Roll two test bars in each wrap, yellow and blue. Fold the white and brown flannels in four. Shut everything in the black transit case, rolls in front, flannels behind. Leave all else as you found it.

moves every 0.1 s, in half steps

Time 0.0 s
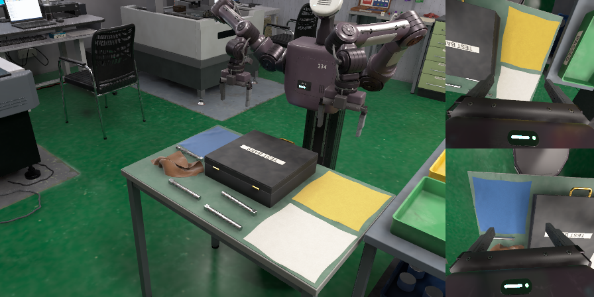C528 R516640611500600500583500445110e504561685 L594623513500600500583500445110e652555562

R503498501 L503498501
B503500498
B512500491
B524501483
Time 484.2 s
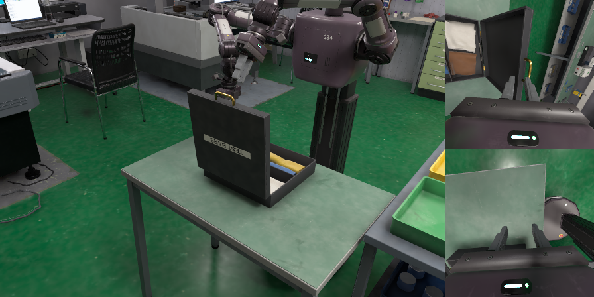C528 R509665634500600500566500575052e499568701 L514588527462582457448443437021e616532566

L479502473497500503500
L479506475
L483510478499500503500
L485510480499500503500
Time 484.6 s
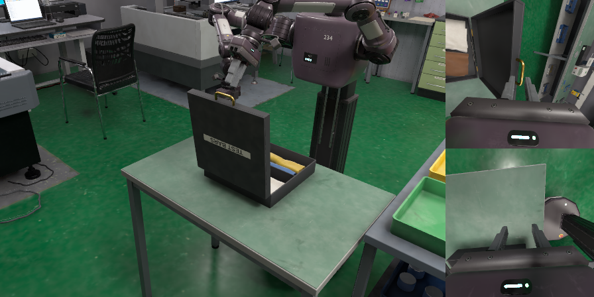C528 R509665634500600500566500575052e499568701 L509590521461581456449441437021e611536567

L488510483
L492508488
L496506493498500501500
L501500496
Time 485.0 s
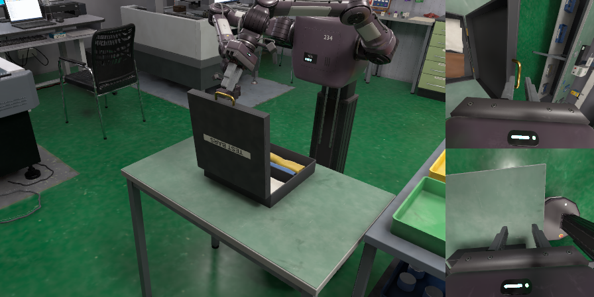C528 R509665634500600500566500575052e499568701 L507592519461581456449441438021e608539567

L504498499
hold
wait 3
L507500502
hold
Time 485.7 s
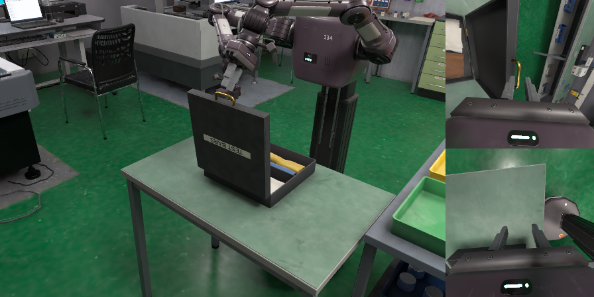C528 R509665634500600500566500575052e499568701 L507592519461580456449441438021e608539567

hold
hold
L504500499
L501504497
L499508496
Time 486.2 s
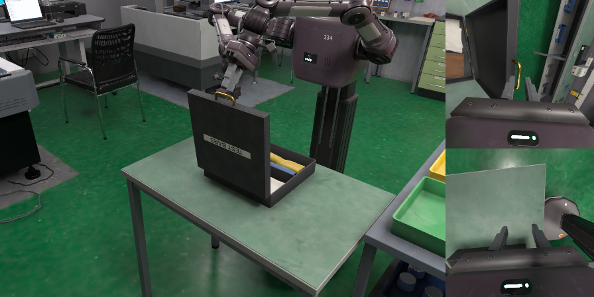C528 R509665634500600500566500575052e499568701 L507593518461580456449441438021e608539567

L498512494
L498514492
L498514492
L498514492
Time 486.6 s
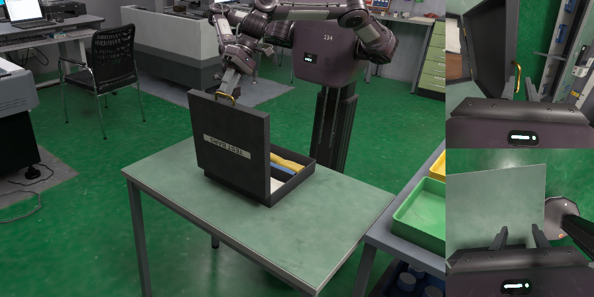C528 R509665634500600500566500575052e499568701 L505596517461580456449441438021e606541567

L498512494
L499508496
L501504497
L502502499
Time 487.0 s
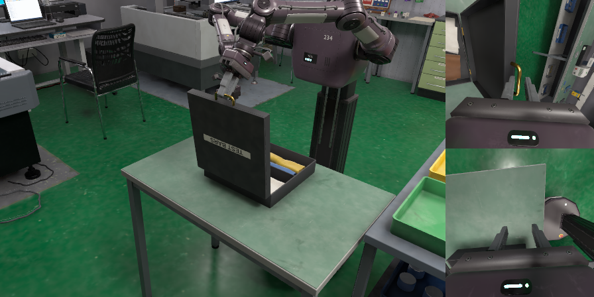C528 R509665634500600500566500575052e499568701 L504598516461581456449441438021e605543567

L504500499
hold
hold
L505500503501500502497
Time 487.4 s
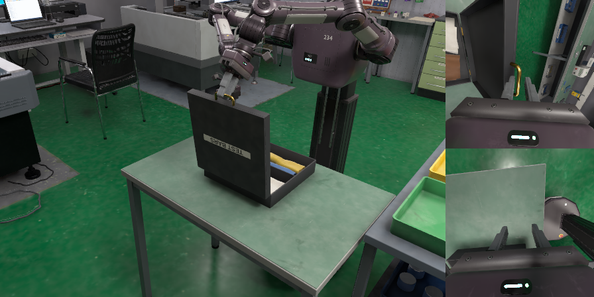C528 R509665634500600500566500575052e499568701 L504598515461580456449441438021e605544567

L507500502501500502494
L507500502
hold
L505500503500500500496
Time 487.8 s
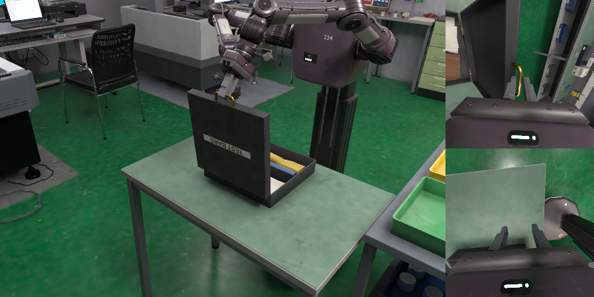C528 R509665634500600500566500575052e499568701 L504599516460580456449440438012e606543566

L505498503500500500495
L505498503500500500496
hold
hold
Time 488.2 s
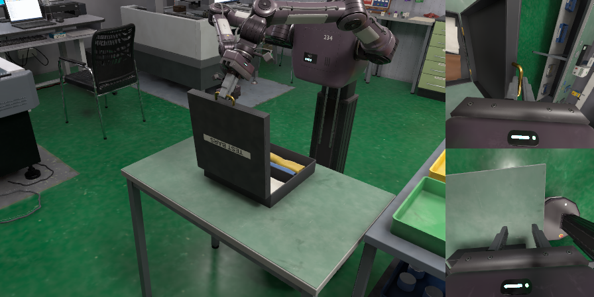C528 R509665634500600500566500575052e499568701 L504599516460580456449441438008e606543566

L504498501500500500497
hold
L504498501501498502500
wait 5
L511498507
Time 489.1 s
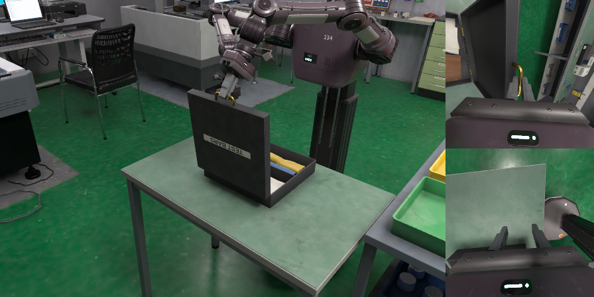C528 R509665634500600500566500575052e499568701 L504599516460580456448441439008e606543566

L515496514
L519494519503498501500
L521496520
L524496524e512484498
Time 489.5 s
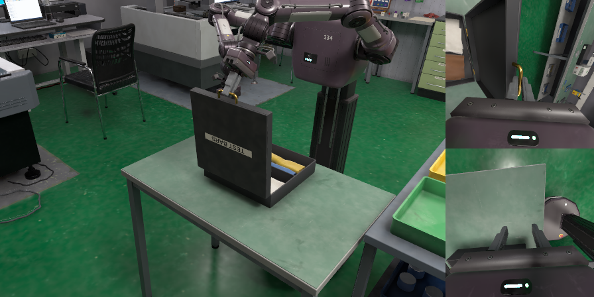C528 R509665634500600500566500575052e499568701 L507598519460580456448440439008e609540565

L525496526504498499500
L528496529
L529496531
L529498531504498501500
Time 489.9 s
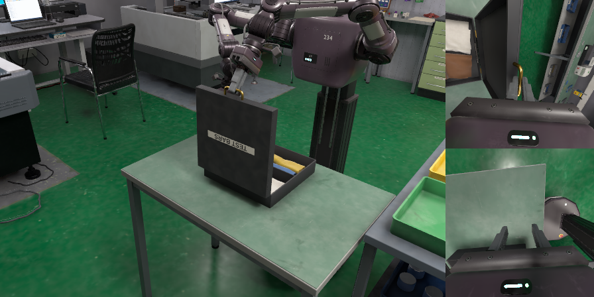C528 R509665634500600500566500575052e499568701 L512597525461581456448441438008e614536564

L529498533
L532500534
L533502536504498499500
L533502538
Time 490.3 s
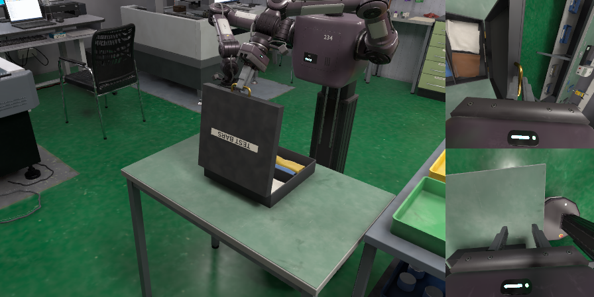C528 R509665634500600500566500575052e499568701 L519597533462582457447443437008e620533563

L535504537
L535506537504500501500e522490495
L535508537
L536510539504498499500
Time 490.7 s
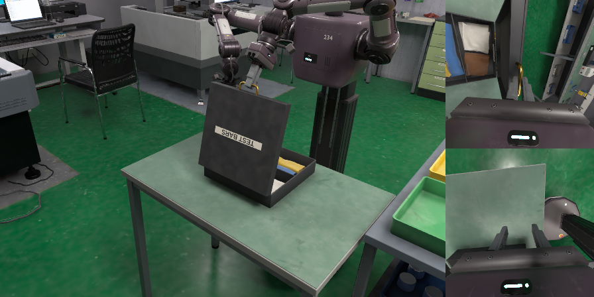C528 R509665634500600500566500575052e499568701 L526599541462583458447444437008e625531561

L536510539504498499500
L533512538
L533514538504500499500
L533516538
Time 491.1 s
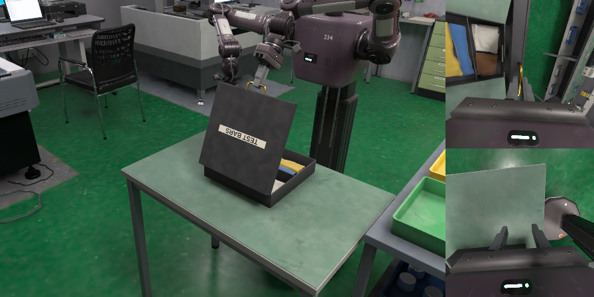C528 R509665634500600500566500575052e499568701 L533601549464584459446445436008e629530560

L533518538504500499500e510498499
L533518536
L531520536504498499500
L530520534
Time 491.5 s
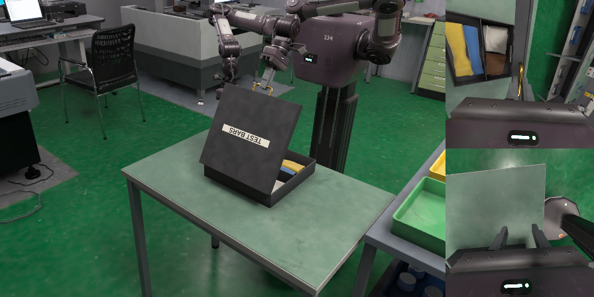C528 R509665634500600500566500575052e499568701 L539606557465585460446447435008e631529560

L529520533504500499500
L527520531
L526520529
L524522528502500499500
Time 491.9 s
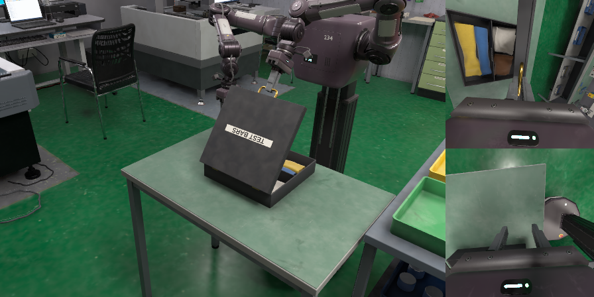C528 R509665634500600500566500575052e499568701 L545611564465585461445448434008e632530559

L523520526
L520520523504500499500e496500501
L517518522
L517518520
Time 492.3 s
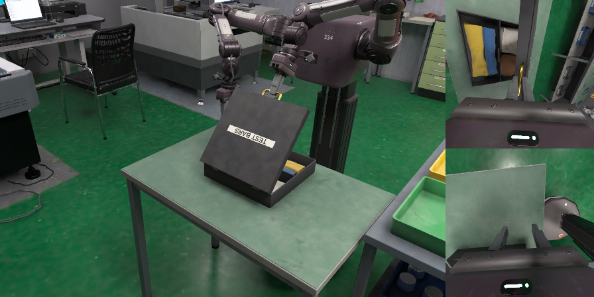C528 R509665634500600500566500575052e499568701 L549615569466586462445449434008e631530559

L516516518502500499500
L514514517
L511512513
L507506508
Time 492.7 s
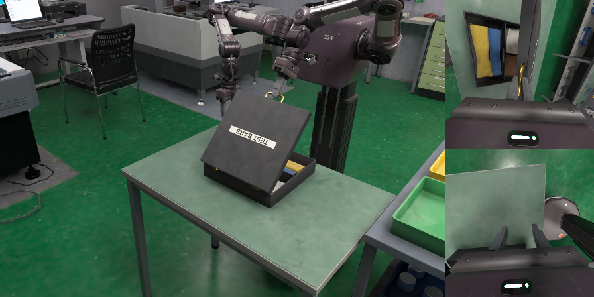C528 R509665634500600500566500575052e499568701 L552619572466586462445450434008e630530559

hold
hold
L506504506
L509510510
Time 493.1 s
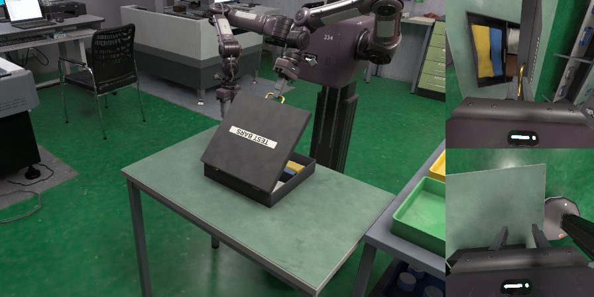C528 R509665634500600500566500575052e499568701 L553620573466586463445450434008e630531559

L511512513
L513514515
L514518517
L514522518
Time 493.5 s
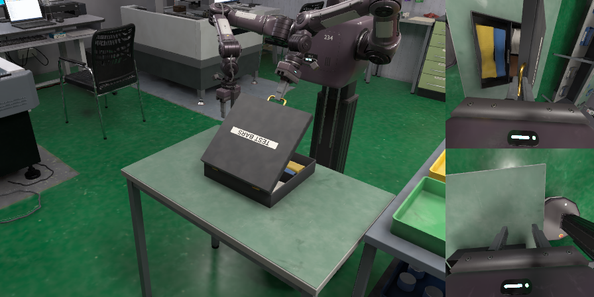C528 R509665634500600500566500575052e499568701 L555624576466586462445450434008e628531559

L517524520498500501500
L517526520
L517528522
L517530522501500502500e481506506
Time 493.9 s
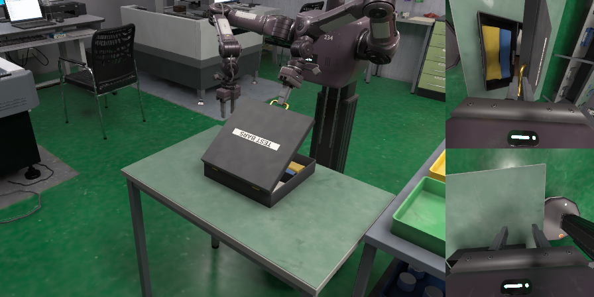C528 R509665634500600500566500575052e499568701 L558630580466586461445449434008e624533560

L517532522
L517534522
L517536522500500500500
L517536520499500503500
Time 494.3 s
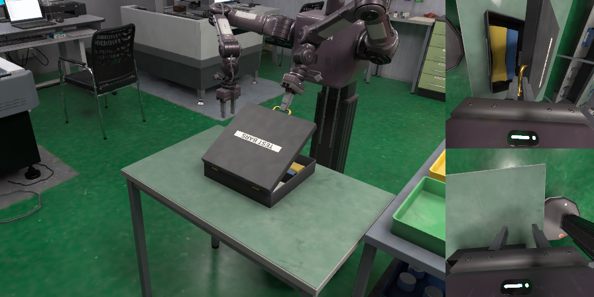C528 R509665634500600500566500575052e499568701 L562638584465585461446448434008e619535562

L517538520
L515538520
L514540518500500500500
L514540518e464518518
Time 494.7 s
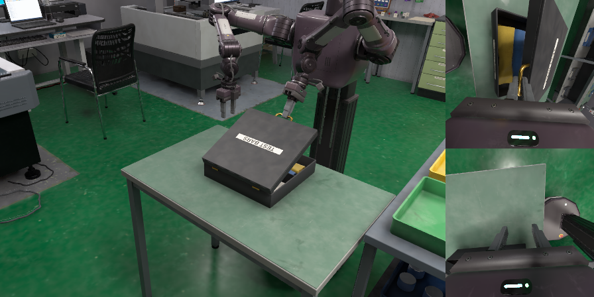C528 R509665634500600500566500575052e499568701 L565647588464585460446447434008e611539564

L514542517498500501500
L511540515
L511540515
L511540513501502502500
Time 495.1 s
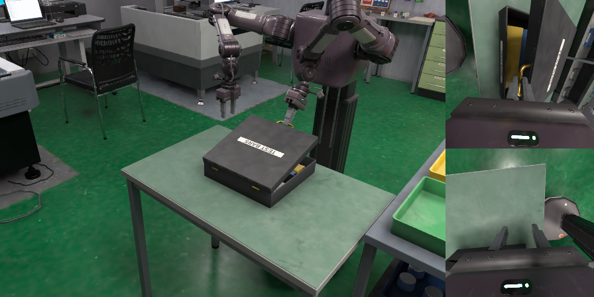C528 R509665634500600500566500575052e498568701 L567657590464584459447446435008e602544569

L508540512
L507538510
L507536510500500500500
L507534508498500501500
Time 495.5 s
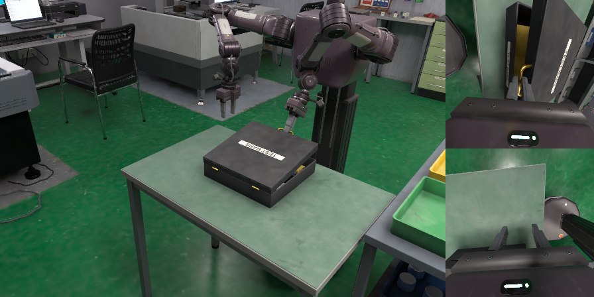C528 R509665634500600500566500575052e498568701 L569665592463583459447445435008e596551572

L505532509
L504530507e485532500
L504526507e491536492
L504524505e494536489
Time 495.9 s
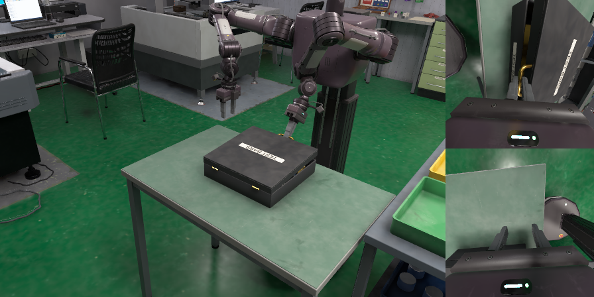C528 R509665634500600500566500575052e499568701 L569672593463583458447444436008e592558574

L504522505
L504518505
L502512506500502500500
hold
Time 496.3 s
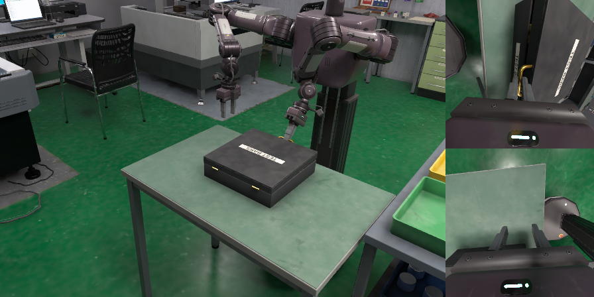C528 R509665634500600500566500575052e499568701 L569674593462582458448444436008e590562574

hold
L501502504
hold
L501504504
hold
L501506504
L501508504
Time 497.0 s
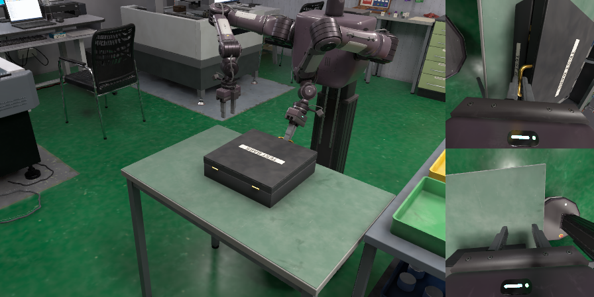C528 R509665634500600500566500575052e498568701 L569675593462583458448444436008e590563574

L501510504
L501510504
L501508504
L501508504502500499500
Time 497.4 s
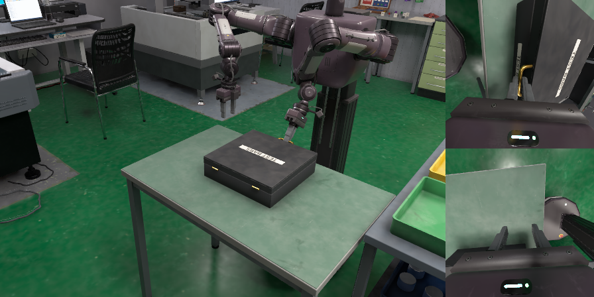C528 R509665634500600500566500575052e499568701 L569676593462583458448444436008e590564574

L501508504e503512489
L501508504e504518486
Le504514486
hold
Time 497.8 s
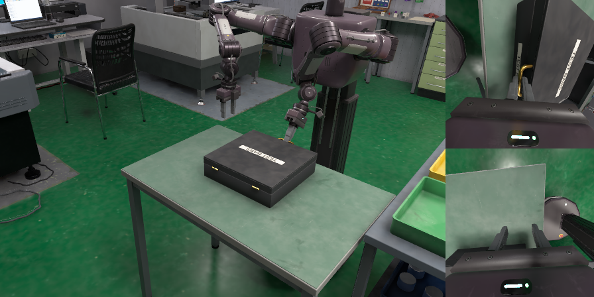C528 R510665634500600500566500575052e498568701 L569676593462582458448443436008e590566573

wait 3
L503506503502500499503
L501504504
L501504504502502499508
hold
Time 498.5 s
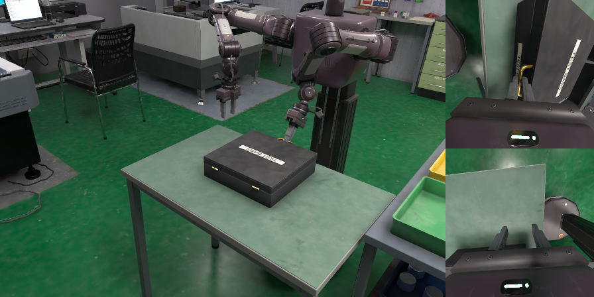C528 R509665634500600500566500575052e498568701 L569677593462583458448444436013e590566573

L503500501
hold
hold
hold
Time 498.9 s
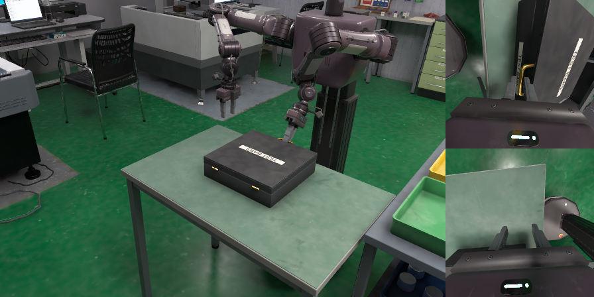C528 R509665634500600500566500575052e498568701 L569677594462583459447444436016e590566572

hold
hold
hold
L505496503
hold
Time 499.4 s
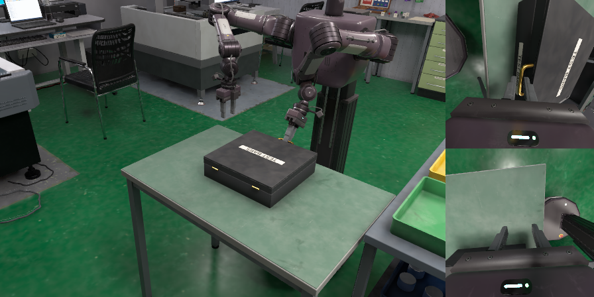C528 R509665634500600500566500575052e498568701 L570676594462583459447444436016e590566572

L505496503e506512486
Le510526474
L503500501501500497503e514536466
L505496503
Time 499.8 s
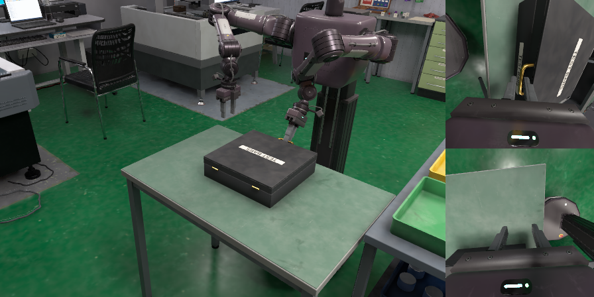C528 R509665634500600500566500575052e498568701 L570676594463584459447445436016e592570568

L508490506502500499500e503494497
L509484510504500499500e506486498
L510482511503500497500e512494484
L509480508505500496500e514492485
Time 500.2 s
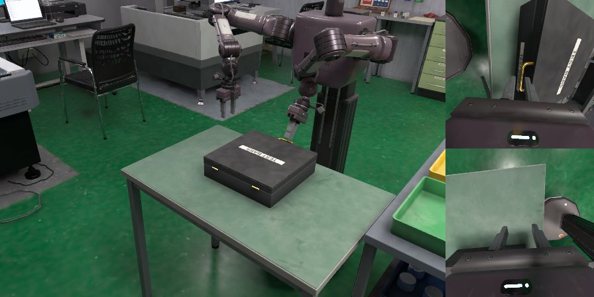C528 R509665634500600500566500575052e499568701 L571673596465585461446448434019e593569566

L508482504505500496503e512478492
L508482499506500494500e517470488
L510480499508500491507e525466479
L510476493511498490500e539460471
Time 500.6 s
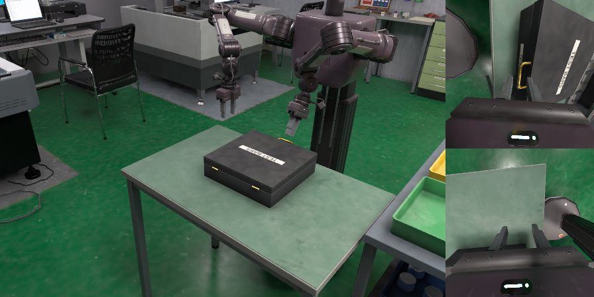C528 R509665634500600500566500575052e498568701 L573669596470589466443454432029e597563563

L513474487513500487508e550448467
R500498500 L517472482515500487500e562452459
R499498503500500500504 L519472481517500486507e570470450
R499498503 L522476476518500486500e576482448
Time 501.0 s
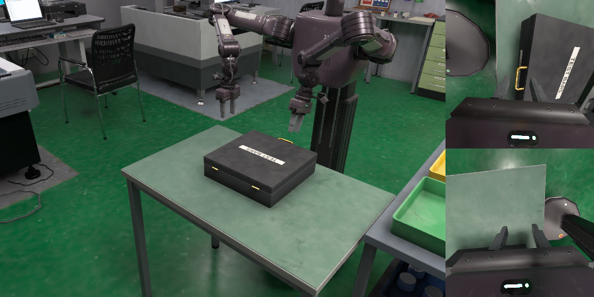C528 R509665634500600500566500575052e499568702 L576663592479595477439469427044e610553555

R499498503500500500507 L523478474517500486507
R497498503 L522482472515500487500
R495498504500500500510 L522488472513500489504
R494498502 L525494467510500491500
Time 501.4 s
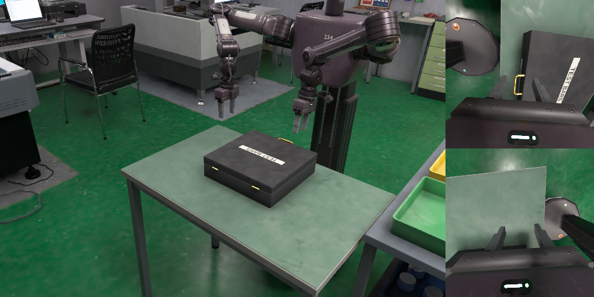C528 R508665635500600500566500575062e499569703 L581660585488598487437482424055e625551546

R496498501500500500504 L529498459506500494506
R497498503 L533500452506500494500
R495498504501500502504 L539500443506500494505
R495498504 L544498433504500494500e584504481
